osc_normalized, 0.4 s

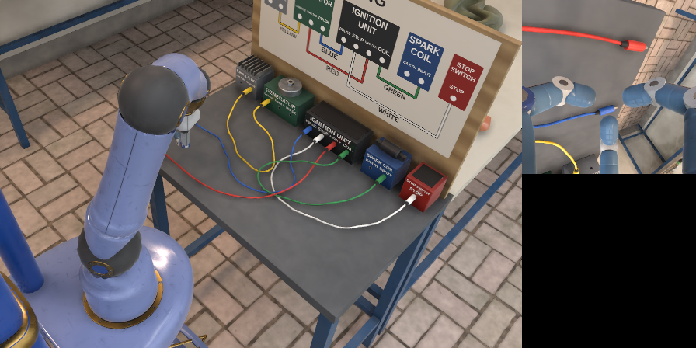R 392 234 63, 13 49 -86, 26 82 50, 28, tips 0 -22 132, 19 11 133, -19 11 133. Base. Camera -163 -535 910, 52 44 -73, 69 -72 5

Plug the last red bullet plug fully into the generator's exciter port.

[-0.170, 0.238, -0.133, -0.011, -0.051, 0.282, 0.60, 0.000, 0.000, 0.000, 0.000, 0.000, 0.000, 0.000, 0.000, 0.000, 0.000, 0.000, 0.000]
